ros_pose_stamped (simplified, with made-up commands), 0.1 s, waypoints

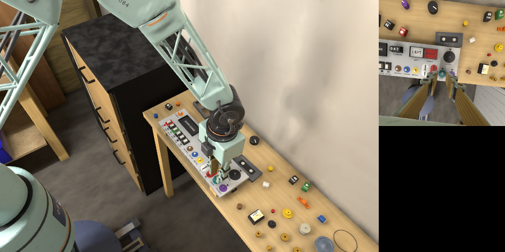R 665 -261 88, 0 -1 -100, 0 -100 1, 29. Base. Camera 331 -625 947, 33 54 -78, 84 -55 -2
pose: {position: {x: 0.6646, y: -0.2611, z: 0.0881}, orientation: {x: 1.000, y: 0.002, z: 0.001, w: 0.003}}
gripper: {position: 0.0287}
base: {forward: 0.0000, left: 0.0000, turn_left: 0.000}

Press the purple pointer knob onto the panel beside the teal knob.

pose: {position: {x: 0.7154, y: -0.2232, z: 0.1100}, orientation: {x: 0.955, y: 0.295, z: 0.013, w: 0.026}}
gripper: {position: 0.0327}
base: {forward: 0.0001, left: -0.0001, turn_left: 0.000}
